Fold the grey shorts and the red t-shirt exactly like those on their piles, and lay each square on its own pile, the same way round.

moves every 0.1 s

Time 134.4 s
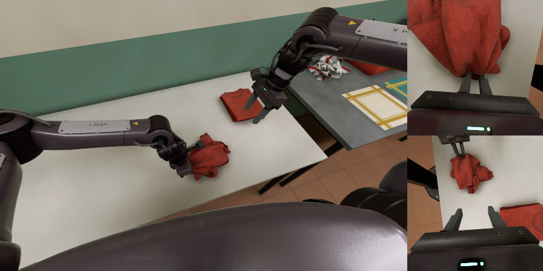C556 R546606344468594490471500596060e613527292 L488655311520598507530501404018e408558288 E489556

L499502498499500500497
hold
hold
hold
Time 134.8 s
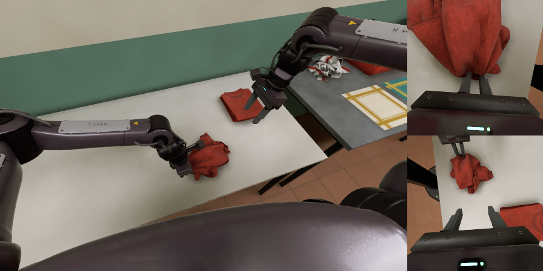C556 R546606344468594490471500596060e613527292 L488655312520598506530500404015e408558288 E489556

hold
hold
L499502498500500500492
L499502498500500500492
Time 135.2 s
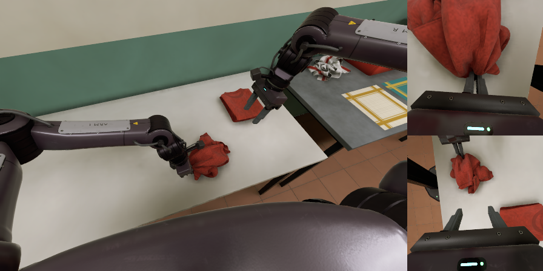C556 R546606344468594490471500596060e613527292 L488655312520598507530500404005e408558288 E489556

L498502498
hold
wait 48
L496497497500500500500
L493493496501500499500
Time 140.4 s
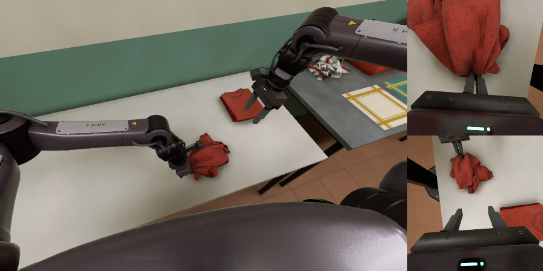C556 R546606344468594490471500596060e613527291 L487654311521598507530501404005e407558288 E489556

L492489497502500498500
L492486497502500497495
L492484497503500497500
L491483497503500497500
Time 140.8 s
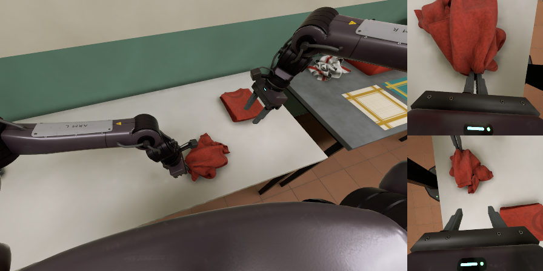C556 R546606344468594490471500596060e613527291 L484648310525596511530503405004e401555284 E489556

L490481498503500496500
L490479498503500496500e483488486
L491477498503500496500
L491475499503500496500
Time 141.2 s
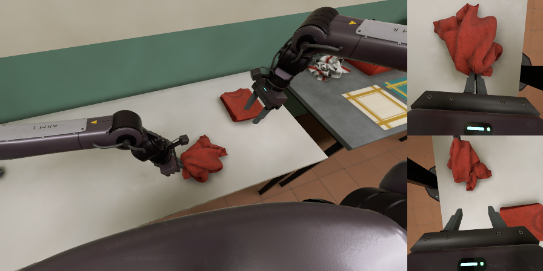C556 R546606344468594490471500596060e613527291 L480639310530594515530505405003e393551277 E489556

L492474499504499496500
L492472500505499496500
L491469502506499497500
L491466504507499498500
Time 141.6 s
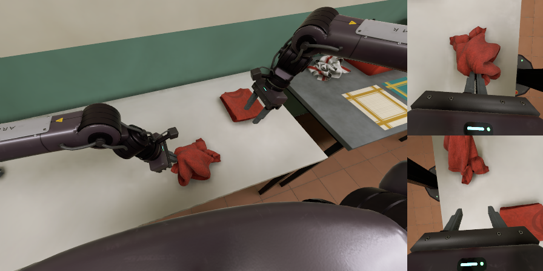C556 R546606344468594490471500596060e613527291 L476626311535591523532511406003e386546269 E489556

L491464506508499498500e489485483
L491462508508499497500e487485479
L490459511508499497500
L489458512508499497500
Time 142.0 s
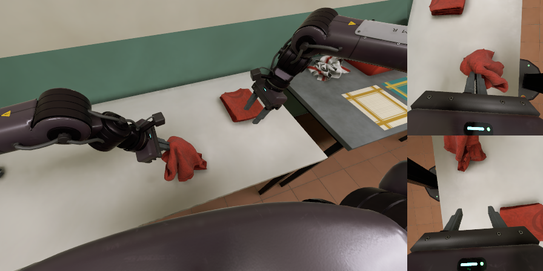C556 R546606344468594490471500596060e613527292 L472609315538586534534521408003e381541260 E489556

L489456513508499497500
L490455513508499497500
L490454515509499497500
L490454516509499498500e496489486
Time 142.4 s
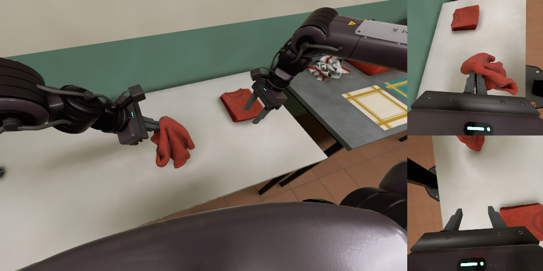C556 R546606344468594490471500596060e613527292 L468589322541579545536531412003e377537252 E489556

L491455515508499498500e498488489
L493455515508498497500e498491491
L494457514509498497500e498494492
L495457513509499497500e499495494
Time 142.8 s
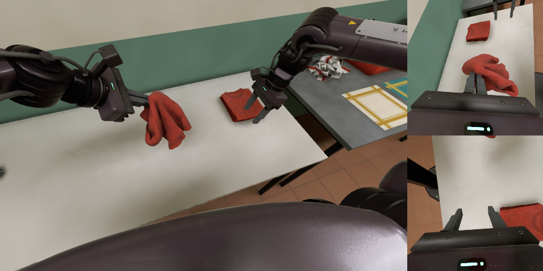C556 R546606344468594490471500596060e613527292 L465570329543572555540540417003e376532247 E489556

L496459512509499497500e500494495
Re498496501 L496460511509499497500
L496461511509498498500
L496462511509498498500
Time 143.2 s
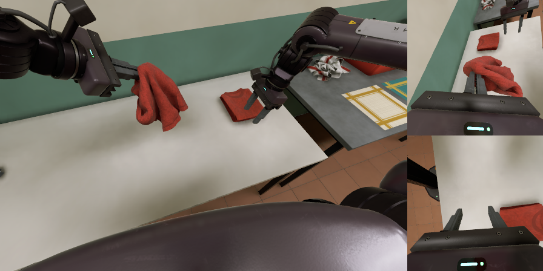C556 R546606344468594490471500596060e613526292 L463553334544562565543549424003e376529245 E489556

L496463511509499498500
L496464510508499498500
L496464510508498498500
L497466509508498498500
